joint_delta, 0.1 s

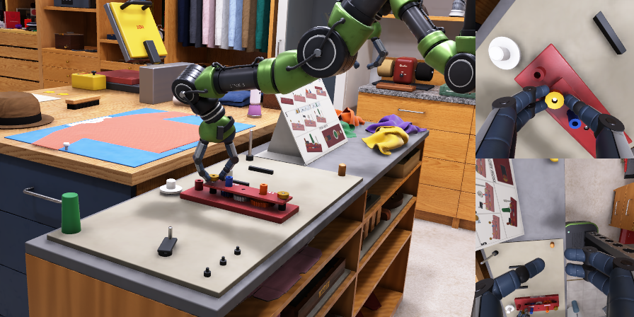R joints 25 -11 143 16 -98 160, 364 -322 323, -5 0 -100, -100 -4 5, 25, tips 0 -22 129, 12 21 131, -12 21 131. L joints 1 26 54 27 -106 43, 567 180 77, 5 0 -100, -73 -68 -4, 21, tips 0 21 145, 12 -16 147, -12 -16 146. Torso joints 823. Base. Camera -112 1282 480, 47 -84 -27, -87 -50 5

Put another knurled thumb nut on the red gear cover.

R501499501501499500501t500500500i500500500m500499500 L497506488492497487505t500503500i500497500m500497500
